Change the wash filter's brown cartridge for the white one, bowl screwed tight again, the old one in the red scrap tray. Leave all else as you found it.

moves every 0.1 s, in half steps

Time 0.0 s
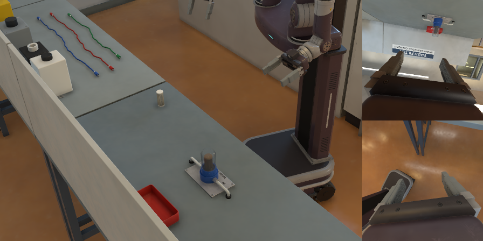C538 R502775815472590466418496557094e553666821 L566757641418529452550499414094e613672680

hold
B501502500
B503507500
L501500498 B506514500
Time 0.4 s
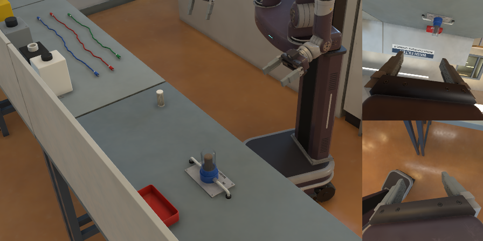C538 R501775814472590466418496557094e553666820 L566757640418529451550498414094e613672679

R500498496 B510521500
B513529500
B516535500
B519541501
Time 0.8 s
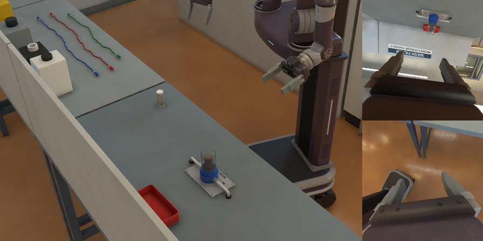C538 R499775800472590466418496557094e551666807 L564757626418529452550499414094e611672666

B522547501
B524552500
B525556500
B527559501
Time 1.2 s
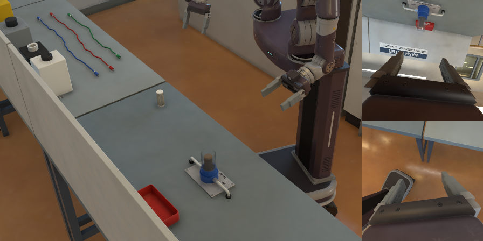C538 R495775775472590466418496557094e547666784 L560757601418529451551499414094e608672643

B528563501
B530565500
B530566500
B531567501
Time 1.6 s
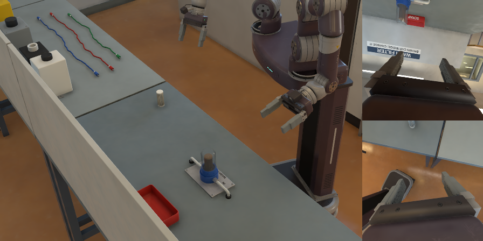C538 R490775745472590466418496557094e542666754 L555757571418530451551499414094e603672614

B530567501
B530566501
B529564500
B528561500
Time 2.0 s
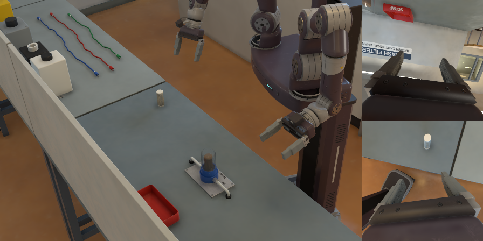C538 R485775714472590466418496557094e537666724 L551758540418530451551499414094e599672583

B527558500
B525554501
B523550501
B520544501
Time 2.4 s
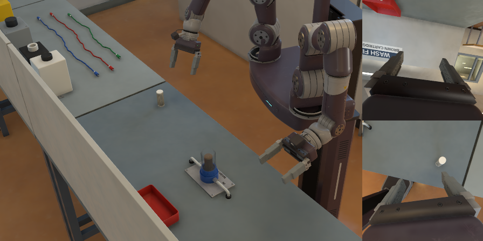C538 R481775689473590466417496556094e533666698 L547758516418530451551499414094e595672558

B517538500
B514532500
B512526500
B509519500
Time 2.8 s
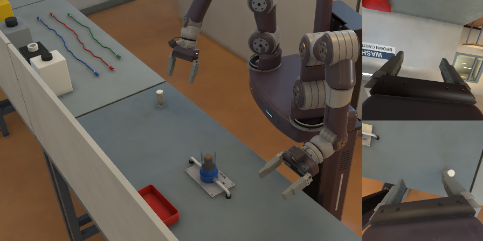C538 R479775677473590466417496556094e531666683 L545758503418530451551499414094e592672542

B505511500
hold
hold
hold
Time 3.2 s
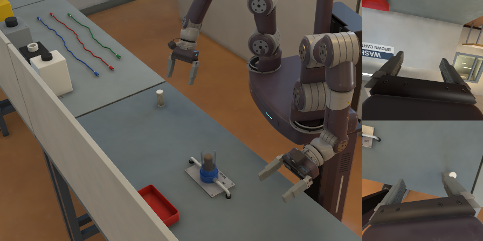C538 R479775674473590466417496556094e530666680 L545757501418529451551499414094e592672539

hold
hold
hold
L500500500
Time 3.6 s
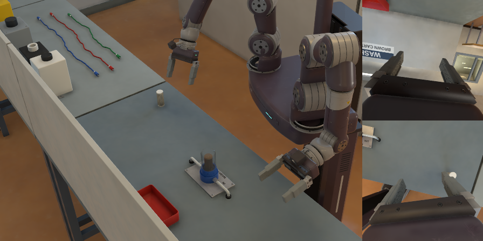C538 R479775674473590466417496556094e530666680 L545758500418530451551499414094e592672539

L496506500497502492500
L486516497491508484500
L476526495487512473500
L469536492483516463500
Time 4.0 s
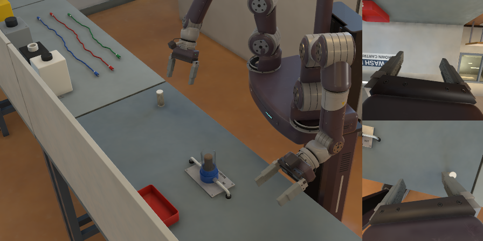C538 R479775674473590466417496556094e530666680 L541762499420538454544486411094e589673539

L460544493478522452500e458494503
L451548498472530446500e449492503
L443548503470536441500e442492509
L435546511470540436500e437492518
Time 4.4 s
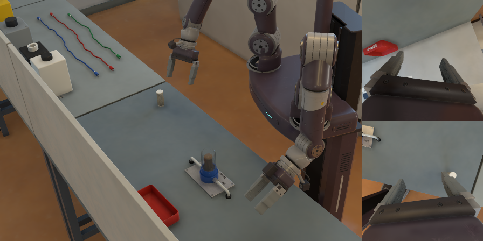C538 R479775674473590466417496556094e530666680 L530773499430560462511455411094e579672540

L430542524468546435500e433490527
L425536541470552436500e434492536
L423528562471558437500e436494541
L425520584477562439500e439492549
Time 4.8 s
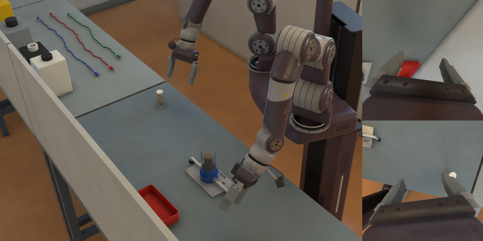C538 R479775674473590466417496556094e530666680 L514780509450581470454446430094e565670546

L432516606483566441500e444494553
L441510625489568446500
L452504640494570450500e455492558
L468500649498570456500e464494559
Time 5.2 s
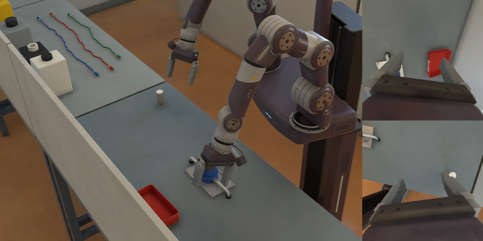C538 R479775674473590466418496556094e530666680 L502781534473595482410468469094e554669559

L483498655505566461500e471494557
L497492647510562465500e478496554
L507488634512556470500
L515488614512546477500
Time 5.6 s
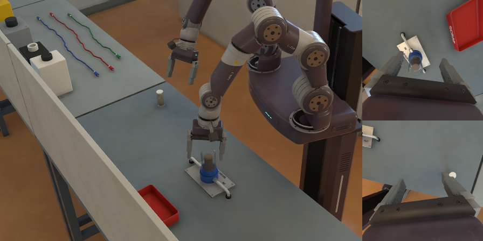C538 R479775674473590466417496556094e530666680 L502780564492600494401493510094e550668571

L516490588510536480500
L514492562510526487500
L511494532507514494500
hold
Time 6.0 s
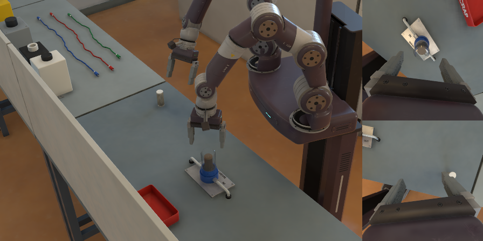C538 R479775674473590466417496556094e530666680 L504778576500600500403500526094e549667576

hold
L501500496500500500500
hold
L503502499500500500480
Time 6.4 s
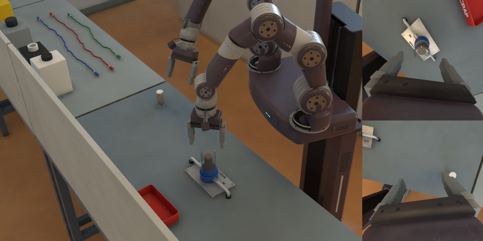C538 R479775674473590466417496556094e530666680 L504778575500600500403500526094e549668576

L505516498
L508538497
L506562496
L503574497
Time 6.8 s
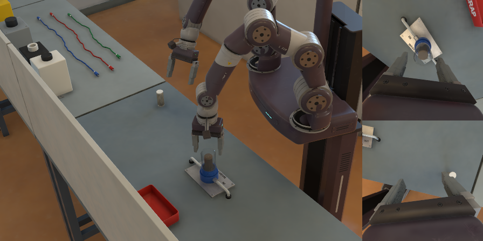C538 R479775674473590466417496556094e530666680 L505788575500600500403500526074e544671576

L503568499
L503554499
L504534500
L503518499
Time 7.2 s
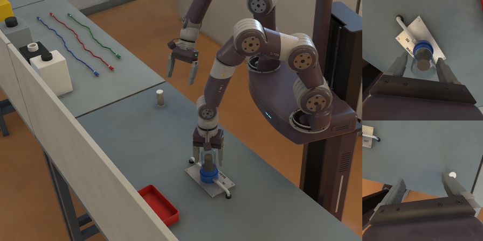C538 R479775674473590466417496556094e530666680 L505798575500600500403500526074e537679575

L503508499
hold
hold
L503498499500500500466
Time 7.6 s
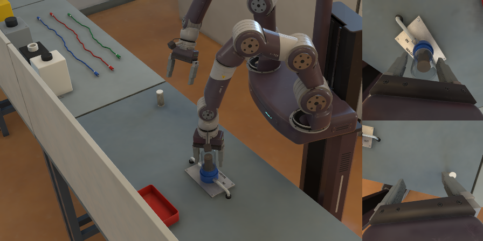C538 R479775674473590466417496556094e530666680 L505799575500600500403500526072e536679575

hold
hold
L507498499
R505498493500500500464 L507498499500490500500
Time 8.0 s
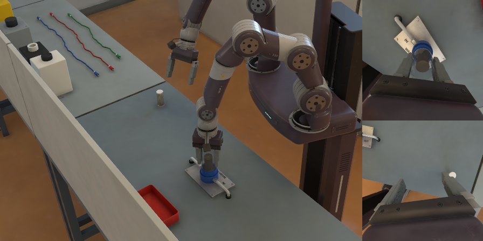C538 R479775674473590466417496556094e530666680 L505799575500600500403500526050e536679575

R508500475497496501500 L507498499502452501500
R510504452493492501500 L507498499502412501500
R513508424488488504500 L507498499502392501500
R519510400485486505500 L507498499502390501500
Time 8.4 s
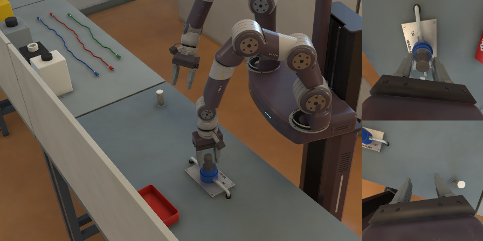C538 R480777662474587459414498551058e530667677 L505799575500600499406500465050e536679576

R521510390483484506500 L507498499502390501500
R521510388481484505500 L507498499502390501500
R519512387481484505500 L507498499504390501500
R521512388482484508500 L507498499504390501500
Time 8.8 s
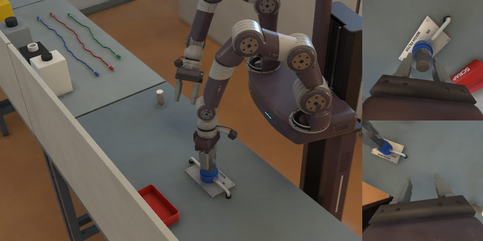C538 R484780638477580445409501541058e528671670 L505799575501600499459500409050e536679576

R521510390482484508500 L507498499504390501500
R521510390480484507500 L507498499501390503500
R520510392480484507500 L505498498501392503500
R519508400482486508500 L505498498501392503500
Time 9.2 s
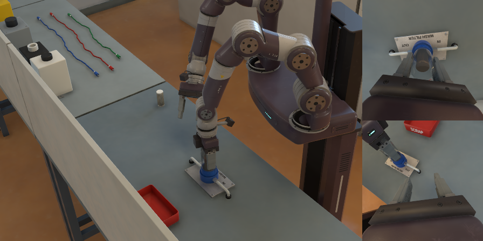C538 R488783616480572433405501530058e526677661 L505799575501600499536499407050e536679576

R516506422486490507500 L505498498501390503500
R512504449491494505500 L505498498501390503500
R507500477495496502500 L505498498501390503500
R503498493 L505498498501390503500
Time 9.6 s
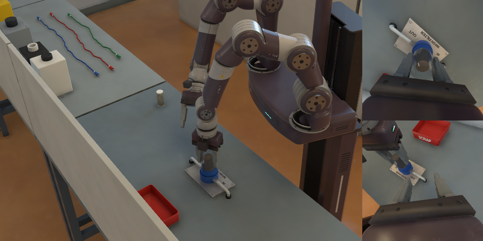C538 R489784607481567428403500525058e526681656 L505799575501600500592499461050e536679575

L505498498501390503500
L505498498501390503500
L505498498501390503500
L505498498501390503500
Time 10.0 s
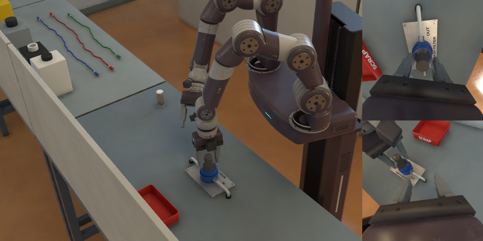C538 R489784607481567428403500525058e525682656 L505799575501600500592499538050e536679575

L505498498499392502500
L505496498499392502500
L505496498499390502500
L505498498499400502500
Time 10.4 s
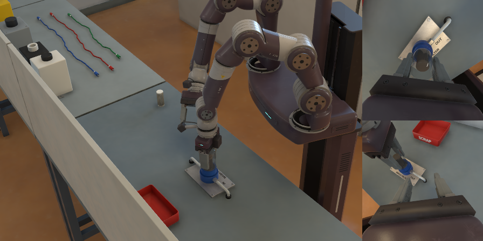C538 R489784607481567428403500525058e525682656 L505799575501600501547499588050e536679575

L505498498499438502500
hold
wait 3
R504498500
R507496499
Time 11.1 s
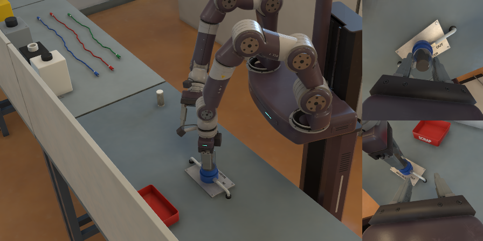C538 R489784607481567428403500525058e526682656 L505799575501600501522499598050e536679575

hold
hold
L505498498499500502510
L505498498499500502508
